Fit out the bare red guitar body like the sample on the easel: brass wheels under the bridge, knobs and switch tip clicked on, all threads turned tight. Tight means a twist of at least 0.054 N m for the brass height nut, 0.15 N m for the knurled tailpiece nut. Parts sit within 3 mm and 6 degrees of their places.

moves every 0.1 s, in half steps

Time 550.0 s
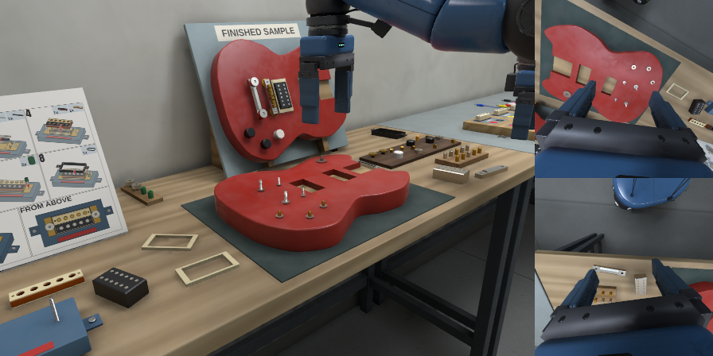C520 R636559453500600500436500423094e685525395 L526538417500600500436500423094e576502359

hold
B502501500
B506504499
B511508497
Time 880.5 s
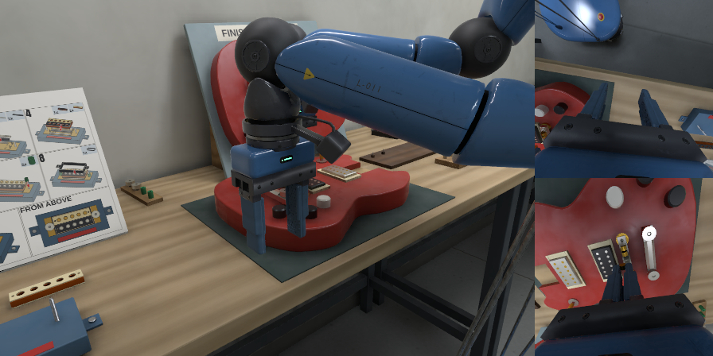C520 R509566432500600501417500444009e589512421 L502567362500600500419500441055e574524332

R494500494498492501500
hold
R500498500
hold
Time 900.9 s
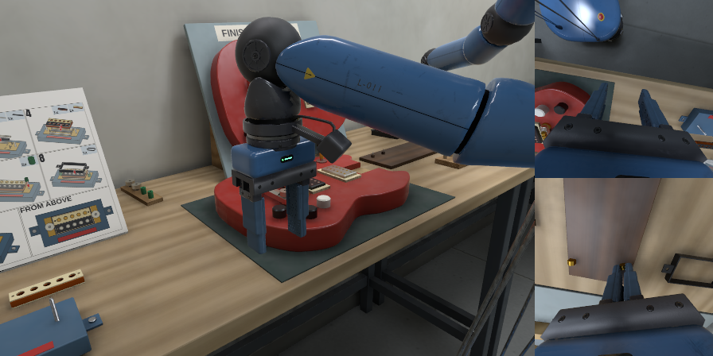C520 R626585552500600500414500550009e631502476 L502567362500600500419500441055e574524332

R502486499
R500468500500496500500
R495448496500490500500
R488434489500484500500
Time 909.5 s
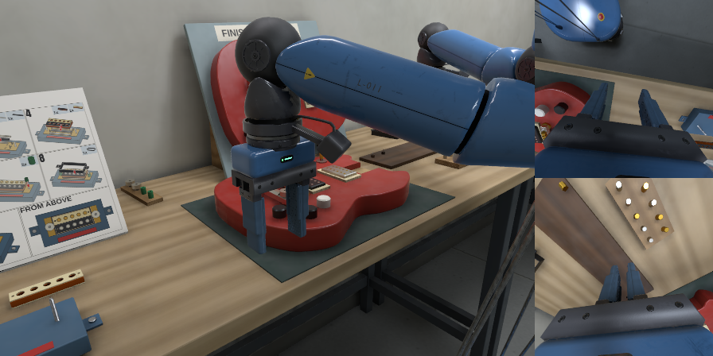C520 R609568512499600499518499402016e630523435 L502567362500600500419500441055e574524332

R584498567502476499500
R583498565502476499500
R582500563502476499500
R581504562502476499500
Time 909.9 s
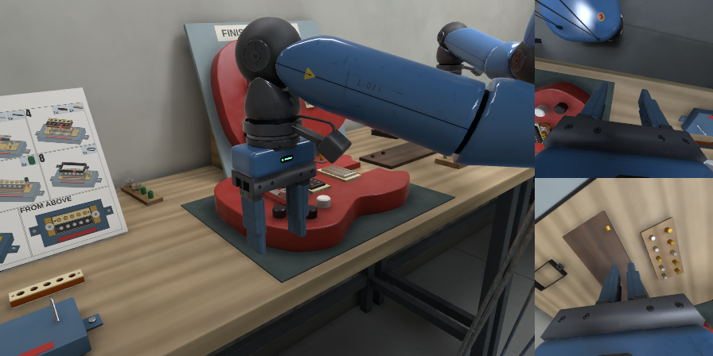C520 R627568526499600500535500406016e633520446 L502567362500600500419500441055e574524332

R568520553502474499500
R552538540500476500500
R530540524500478500500
R510530508502480499500
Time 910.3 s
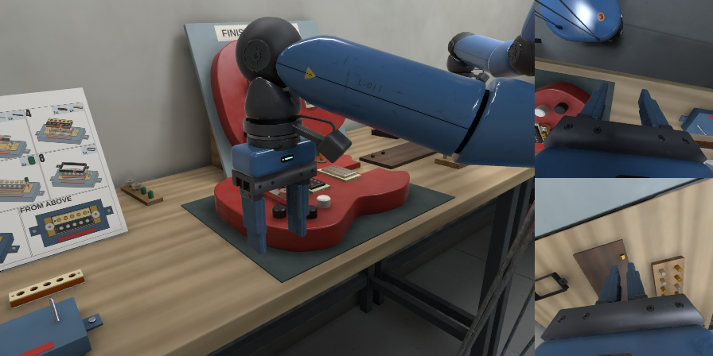C520 R637574533499600499550500413016e636517454 L502567362500600500419500441055e574524332

R501518502502486499500
R499510498502492499500
R500504500
hold
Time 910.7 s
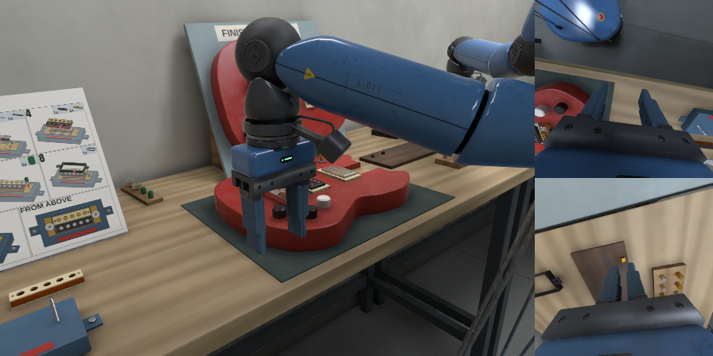C520 R637577534500600500556500417016e636517454 L502567362500600500419500441055e574524332

hold
hold
hold
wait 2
R500514500500498500500
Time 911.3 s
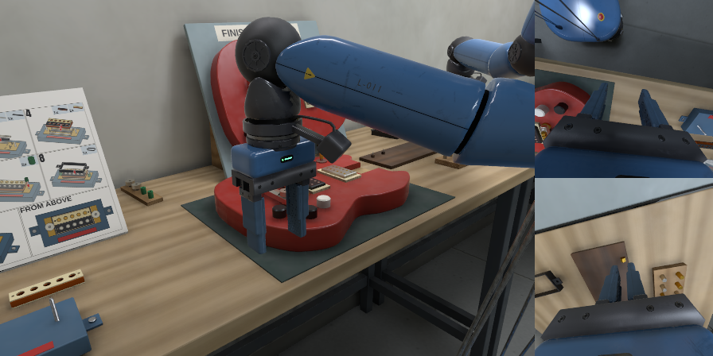C520 R637577534500600500556500417016e636517454 L502567362500600500419500441055e574524332

R500530500
R500532500500498500500
R500526500
R500518500
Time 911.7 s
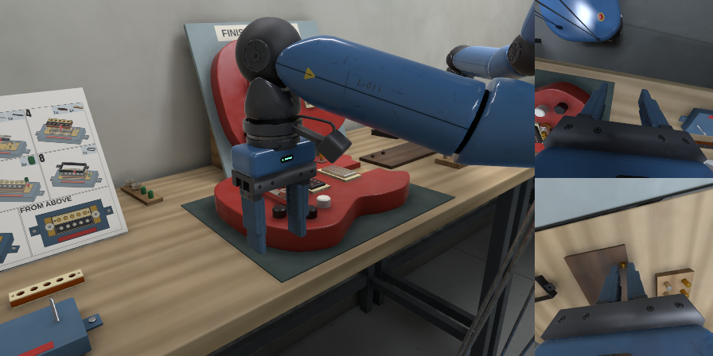C520 R637584534500600500557500418016e636516454 L502567362500600500419500441055e574524332

hold
R500502500500500500500
R500502500500500500491
R500500500
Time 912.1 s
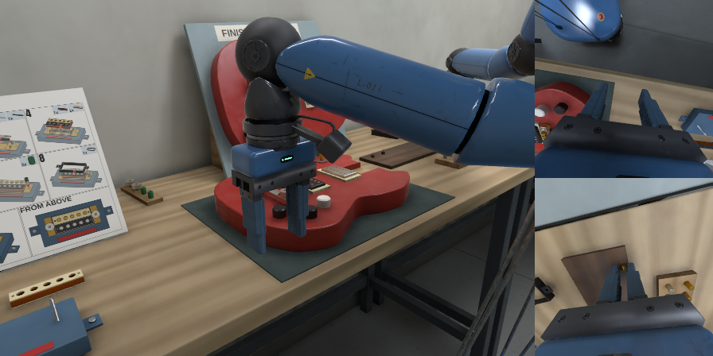C520 R637585534500600500557500418016e636516454 L502567362500600500419500441055e574524332

hold
hold
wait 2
R502500499500500500497
hold
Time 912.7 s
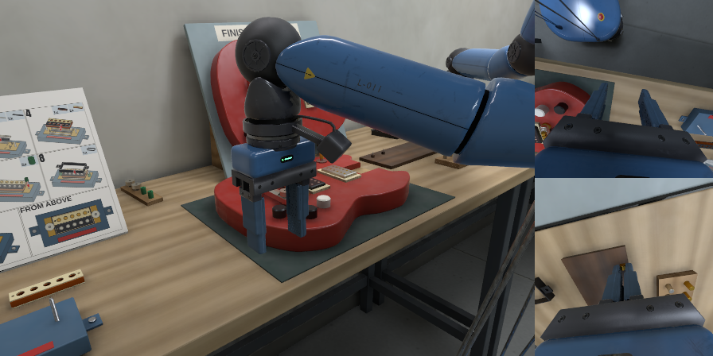C520 R637585534500600500557500418009e636516454 L502567362500600500419500441055e574524332

hold
hold
R499486498
R499470498500504500500
R496450498500514500500
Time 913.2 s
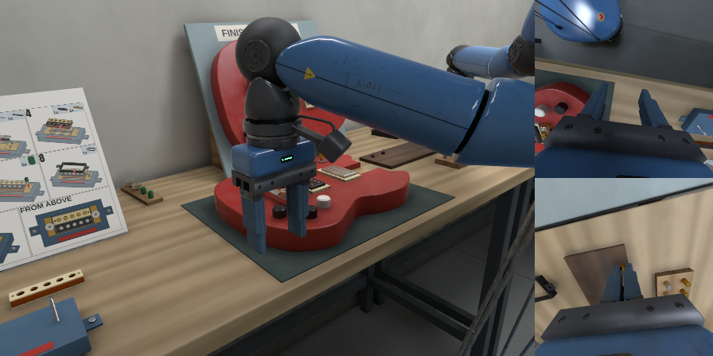C520 R637583534500600500557500418009e636517454 L502567362500600500419500441055e574524332

R487436492500522500500
R466432477500524500500
R445440460498524501500
R427462447497526499500
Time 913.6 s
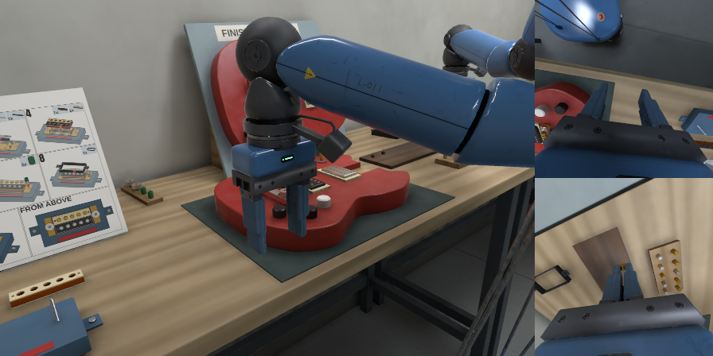C520 R630568529500600500541500409009e634519449 L502567362500600500419500441055e574524332

R417484439499526498500
R413498437500524500500
R413500437498524501500
R416500438498526501500
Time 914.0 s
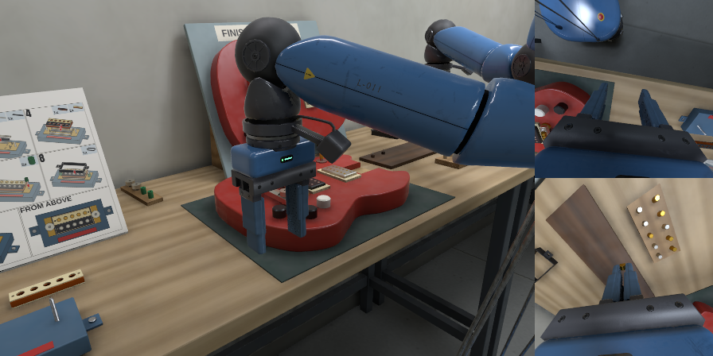C520 R611566515500600500523500403009e630522439 L502567362500600500419500441055e574524332

R416502438500526500500
R413502437500524500500
R413500437499524503500
R413500437499526503500
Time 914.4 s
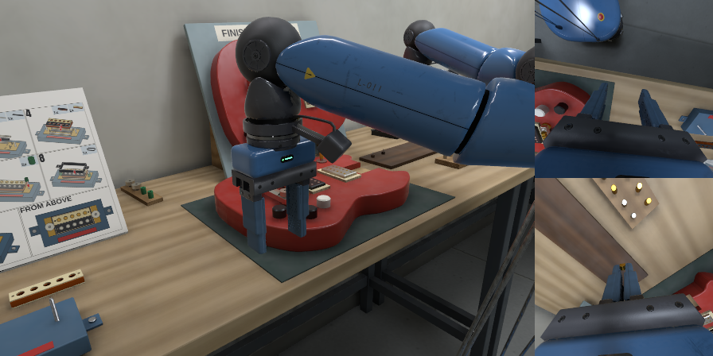C520 R595566503501600500506500400009e628523431 L502567362500600500419500441055e574524332

R415500439498526501500
R415500439498524501500
R415500439500524500500
R413500437500526500500
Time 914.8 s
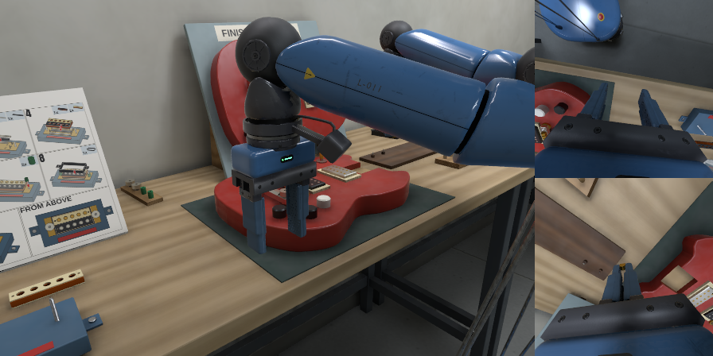C520 R576566490500600500487500401009e624524428 L502567362500600500419500441055e574524332

R413500437498526501500
R415500439499524503500
R415500439499524503500
R413500437498524501500
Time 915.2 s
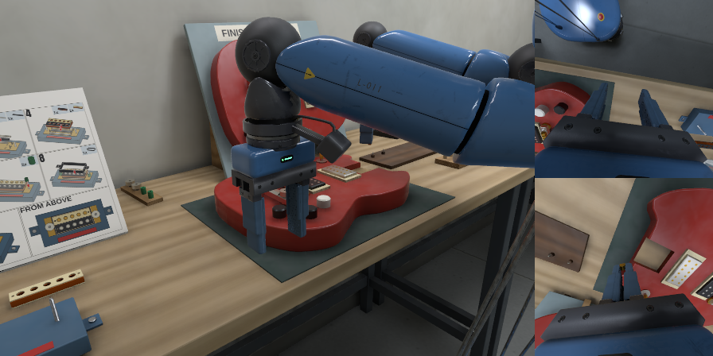C520 R555566474500600500466500406009e619523428 L502567362500600500419500441055e574524332

R413500437500526500500
R413500440500526500500
R413500440498524501500
R415500439499524503500
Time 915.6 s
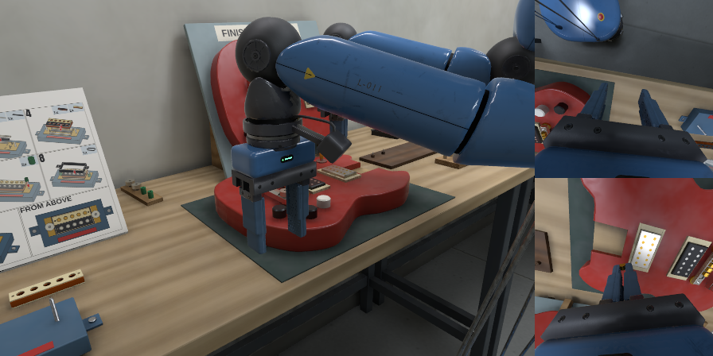C520 R536566460500600500448500414009e608520428 L502567362500600500419500441055e574524332

R415498439499526503500
R415498439498526501500
R416498438500524500500
R420498440500524500500
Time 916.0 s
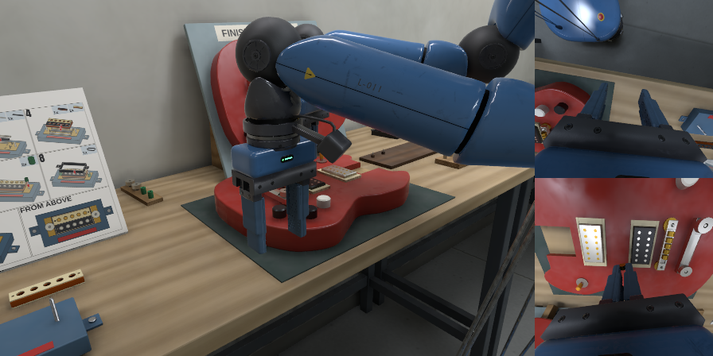C520 R520566449500600500434500424009e594514426 L502567362500600500419500441055e574524332

R427498447498526501500
R447500463499524503500
R469500478501520502500
R485498488500514500500
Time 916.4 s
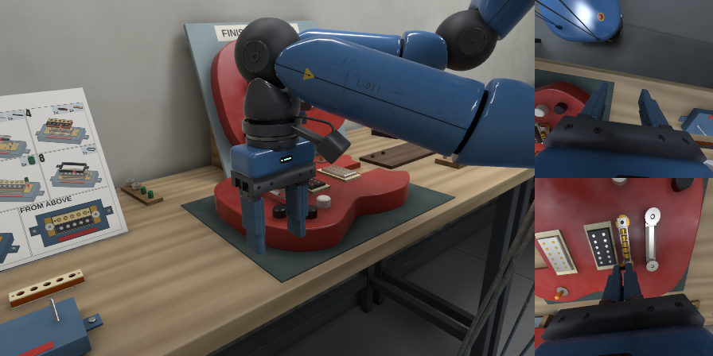C520 R506566438500600500422500438009e584509424 L501567362500600500419500441055e574524332

R492498495
R497498499498502501500
hold
hold
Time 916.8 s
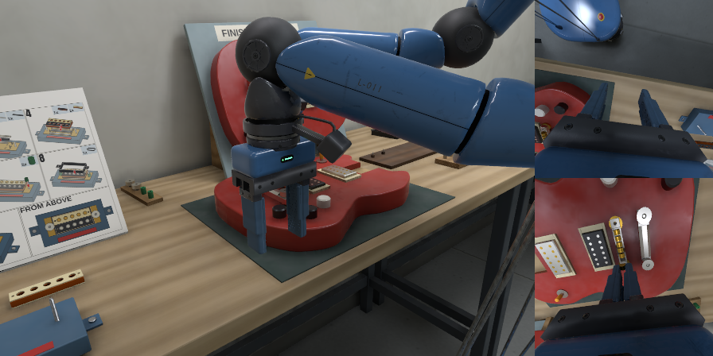C520 R504566437500600500419500442009e583508424 L502567362500600500419500441055e574524332

R500500500
hold
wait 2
R502512499
R502524499
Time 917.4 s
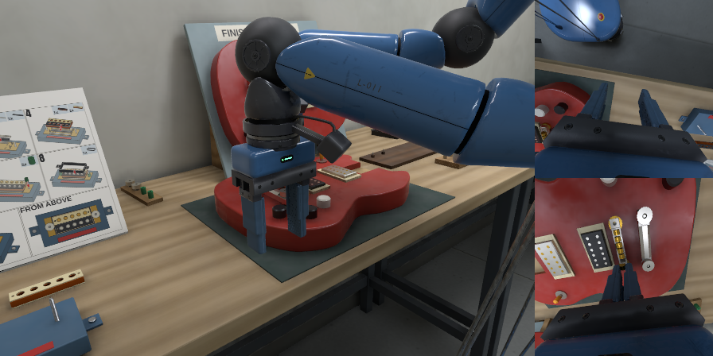C520 R504568437500600500419500442009e583508424 L502567362500600500419500441055e574524332

R502526499
R500522500
R500516500
R500510500
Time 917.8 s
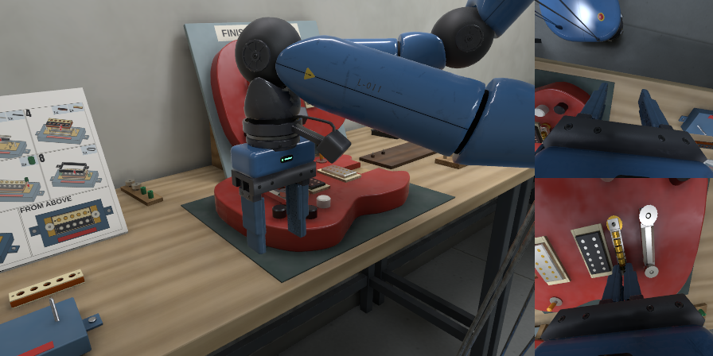C520 R504572437500600500419500442009e583508424 L502567362500600500419500441055e574524332

R500506500
hold
hold
R500502500501500502507
hold
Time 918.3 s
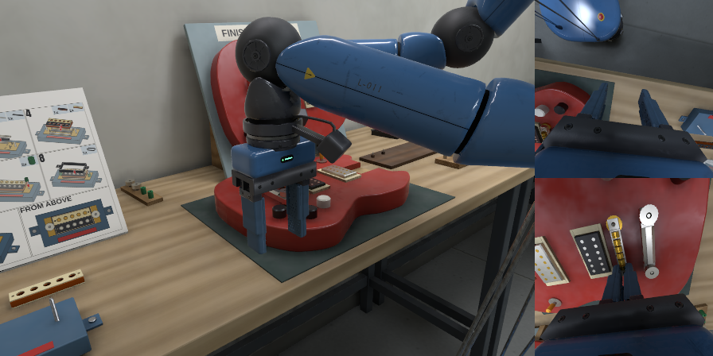C520 R504573437500600500419500442009e583508424 L502567362500600500419500441055e574524332

hold
hold
hold
hold
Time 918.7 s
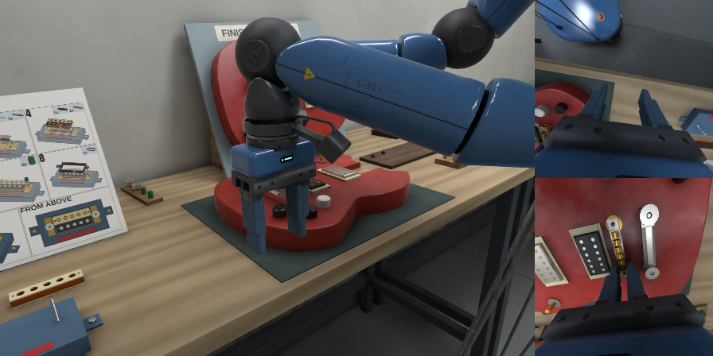C520 R504573437499600500419499442016e583508424 L502567362500600500419500441055e574524332

R500484500
R504468499
R520460494
R540462488499500498529
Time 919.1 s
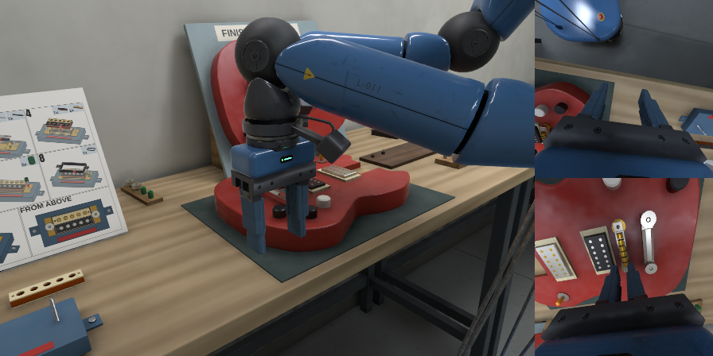C520 R507567436499600500419499442016e585510423 L502567362500600500419500441055e574524332

R566476481
R585492476
R597500473
R603500471
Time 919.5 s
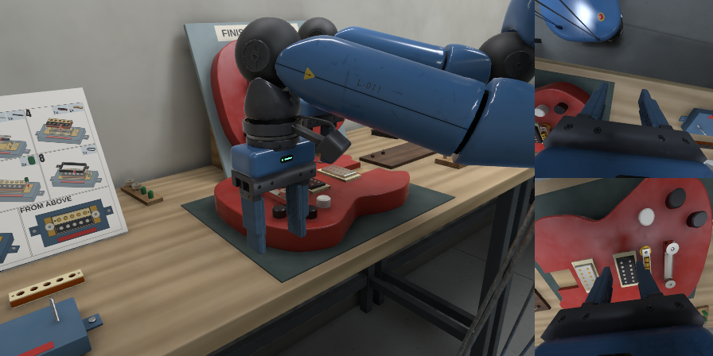C520 R526564431499600500419499442045e601518420 L502567362500600500419500441055e574524332

R605502470
R603502468
R602502469
R603502471
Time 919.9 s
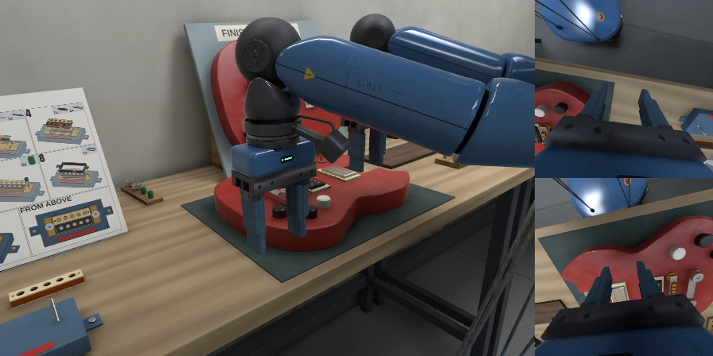C520 R545564425499600500419499442045e623524416 L502567362500600500419500441055e574524332

R598500471
R589500475
R566500481
R542500487
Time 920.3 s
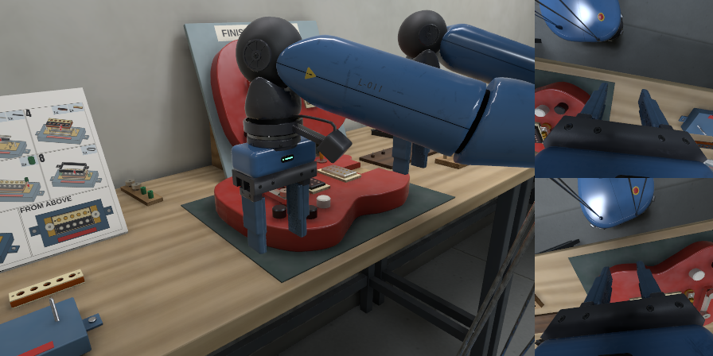C520 R564564420499600500419499442045e642525415 L502567362500600500419500441055e574524332

R520502494
hold
R500500500
hold
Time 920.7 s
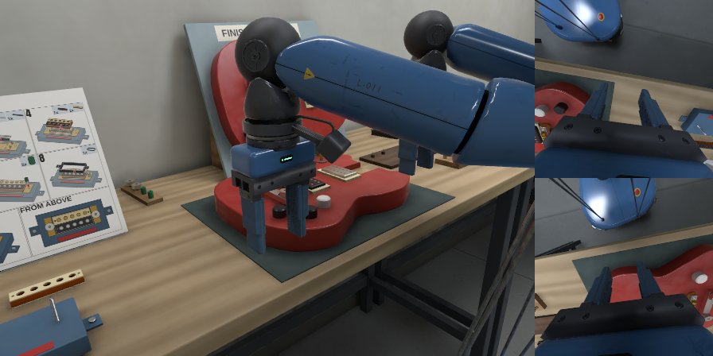C520 R567565419500600500419500442045e645525415 L502567362500600500419500441055e574524332

hold
hold
hold
hold
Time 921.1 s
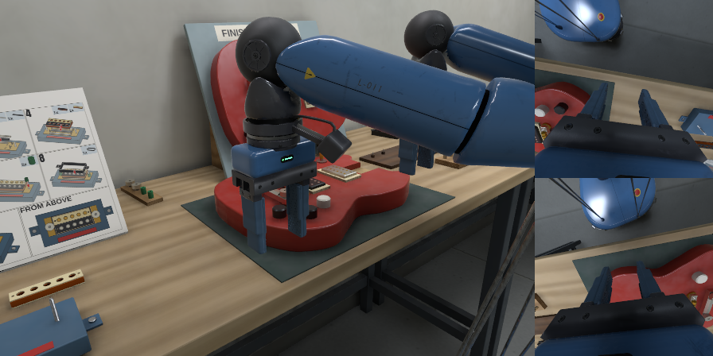C520 R567565419500600500419500442045e644525415 L502567362500600500419500441055e574524332

hold
hold
hold
hold
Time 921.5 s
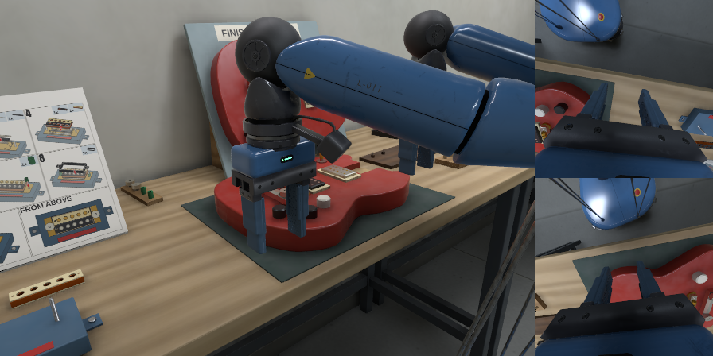C520 R567565419500600500419500442045e644525415 L502567362500600500419500441055e574524332

done
